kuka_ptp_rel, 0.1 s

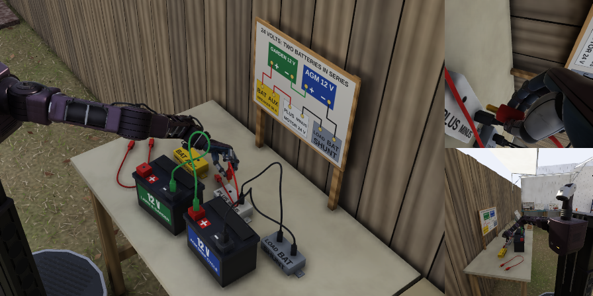R joints 79 81 -116 81 26 -73 57, 329 -663 915, -55 -60 -58, 74 -67 1, 12, tips 13 26 104, 21 50 105, 6 50 105, -9 36 47, -18 35 43. Torso joints 702. Base. Camera -838 -1191 2115, 69 32 -65, 42 -91 0

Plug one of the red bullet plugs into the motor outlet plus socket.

PTP_REL {A1 -1.73, A2 -1.57, A3 -0.43, A4 -1.92, A5 0.23, A6 0.71, A7 1.07}
GRIP(0.0)
